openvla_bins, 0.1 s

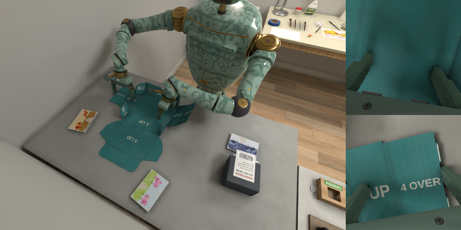R -289 -114 945, -10 79 60, -89 -34 30, 110. L -51 -24 879, -24 49 84, 44 -72 54, 90. Base. Camera 707, 0 -60 -80

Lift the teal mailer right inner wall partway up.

127 128 125 125 134 133 253 128 128 128 128 128 128 208 128 128 128
